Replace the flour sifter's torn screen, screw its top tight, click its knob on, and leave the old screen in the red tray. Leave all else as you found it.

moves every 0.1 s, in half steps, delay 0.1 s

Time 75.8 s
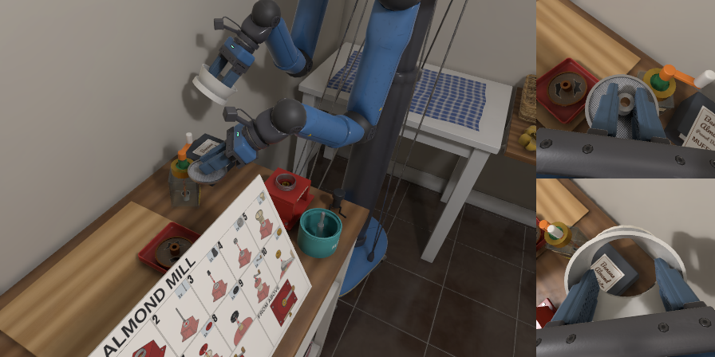C541 R467636499443577471455500589069e529645567 L472651438420560500500500600021e572651488

L529520618500552500500
L508522621500560500500
L488522615500562500500
L477518589502552499500
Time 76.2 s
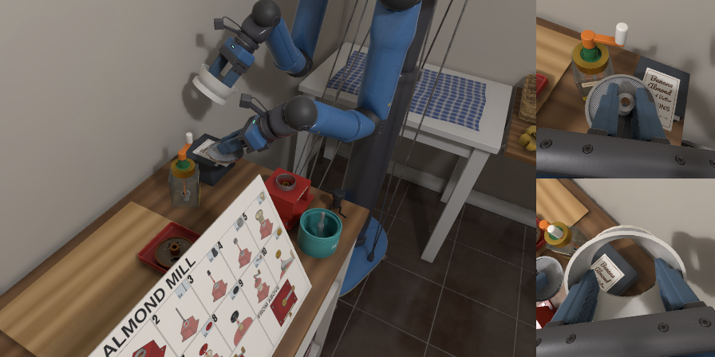C541 R467635499443577471455500589069e529645567 L476655463427560531539501592021e576651491

L475510559502538499500
L483506531500522500500
L495502511499508502500
hold
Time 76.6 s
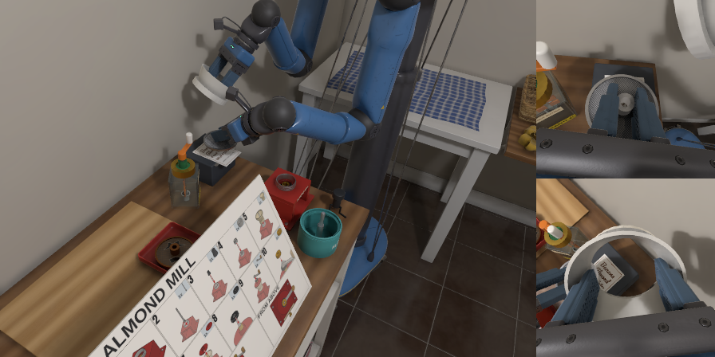C541 R467636499443577471455500589069e529645567 L472657474436561547560500580021e571651488

hold
hold
L498500499
hold
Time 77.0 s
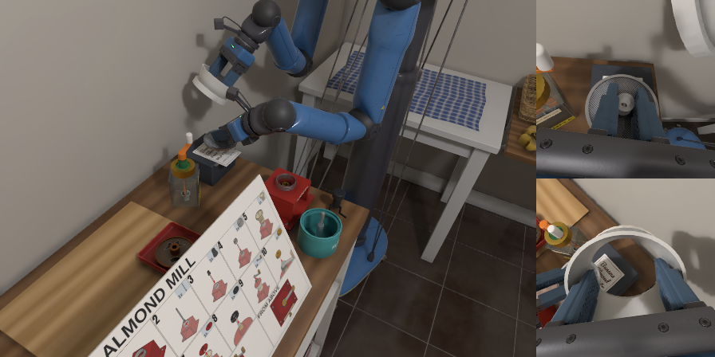C541 R467636499443577471455500589069e529645567 L472657474436560548560500580021e572651488

hold
hold
hold
hold
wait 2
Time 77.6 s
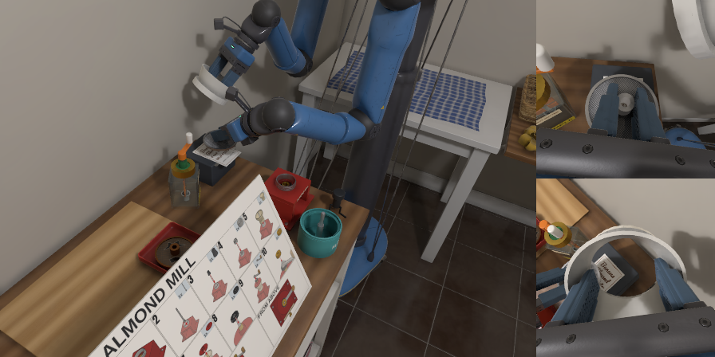C541 R467636499443577471455500589069e529645567 L472657474436560548560500580021e571651488

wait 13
B499501502
B498502504
B498502505
B497503507
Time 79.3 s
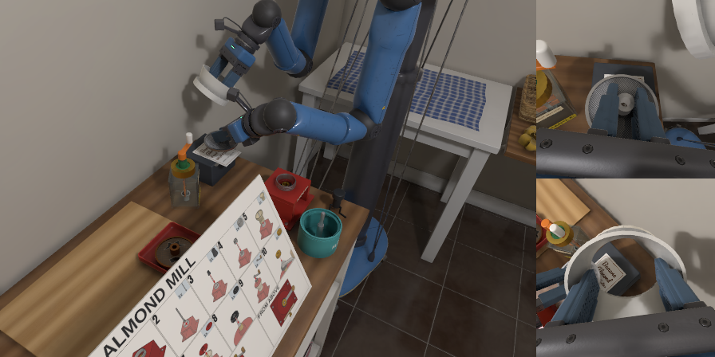C541 R468636497443577470454500589069e530645566 L474657473435560547559500581021e573651488

B496504509
B495505510
B495505511
B495505513
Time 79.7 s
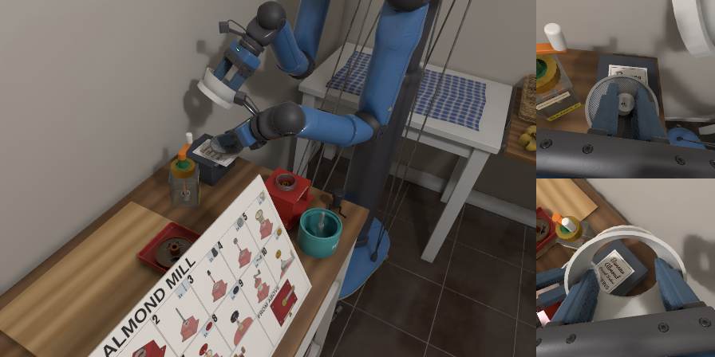C541 R472636493444577469452500587069e531645563 L478657468434560545556500583021e577651486

B495506514
B494506515
B493507516
B493507516
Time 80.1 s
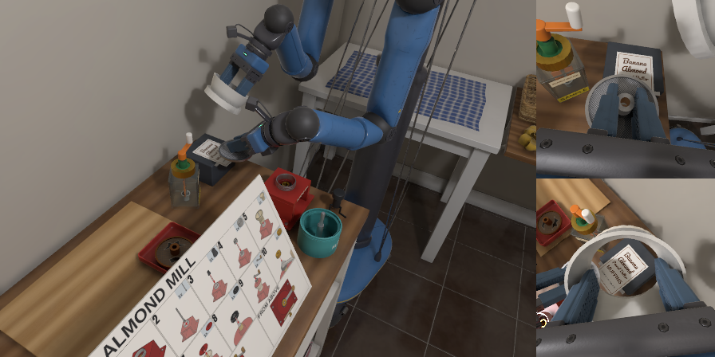C541 R478636486446577466448500585069e534645559 L485657462432560542552500585021e583651484

B493507516
B493507517
B492507517
B493507517
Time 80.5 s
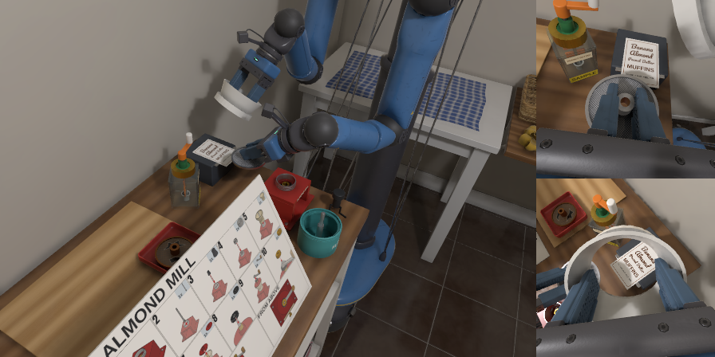C541 R485636479447577463443500582069e538645554 L494657455430560538548500588021e591651482

B493507517
B493507516
B493507515
B494506514
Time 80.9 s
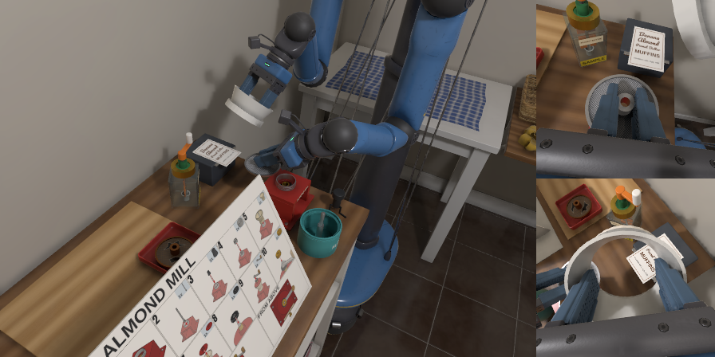C541 R493636472449577461439500579069e541645550 L503657449428560535543500590021e598651481

B494506514
B495505513
B495505511
B496504510
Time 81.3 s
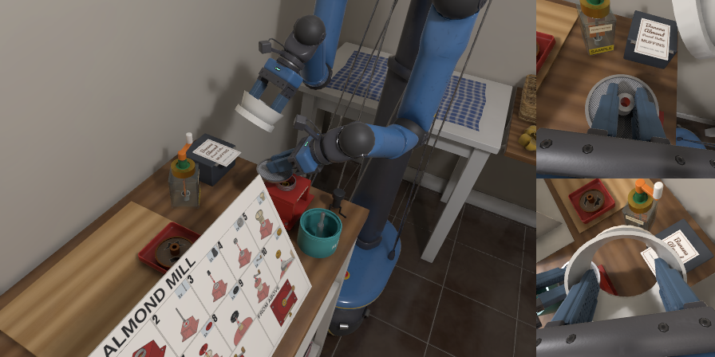C541 R499636467451577459436500577069e544645547 L510657444427560532540500592021e603651480

B497504509
B497503507
B498502505
B499501503
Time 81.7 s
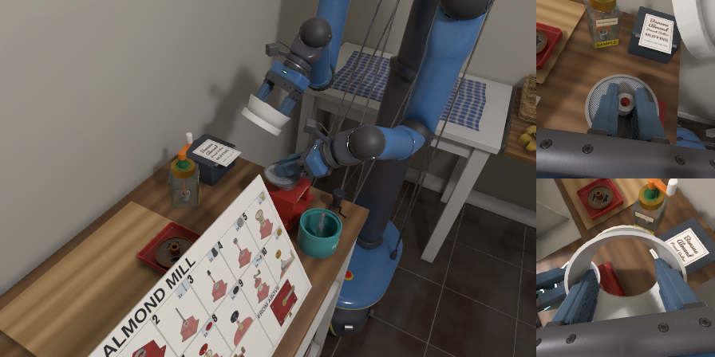C541 R502636464452577458434500575069e546645545 L514657442426560530538500593021e606651480

hold
B499501501
B498501503
B498502505
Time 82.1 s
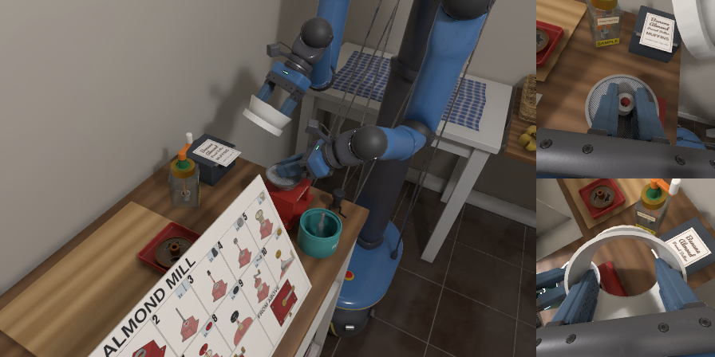C541 R503636464452577457434500575069e546645545 L515657441426560530537500593021e607651480

B497503507
B496504509
B495505511
B495506512
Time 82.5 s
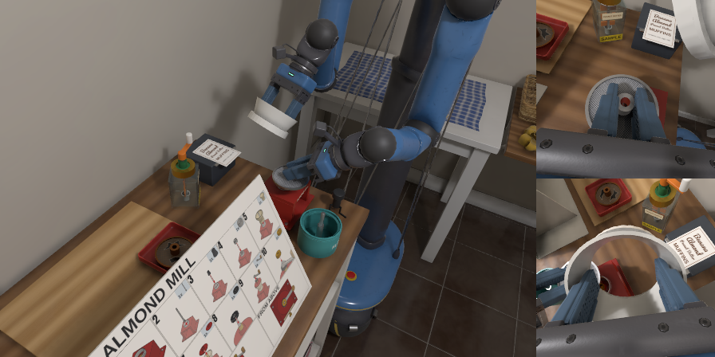C541 R508636460453577456432500573069e548645543 L520657438425560528535500594021e611651480

B494506514
B493506515
B493507516
B493507517
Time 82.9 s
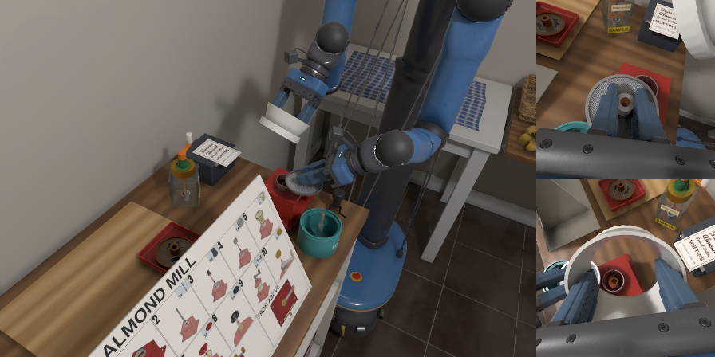C541 R515636455455577454428500570069e552645540 L528657434424560524530500595021e618651479

B493507517
B493507516
B494507515
B494506515
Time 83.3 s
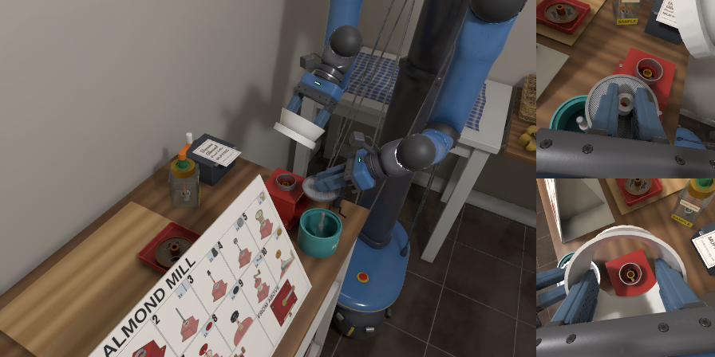C541 R524636450458577452425500566069e556645536 L538657429423560520525500597021e625651479

B494506513
B495505512
B496504510
B497503508
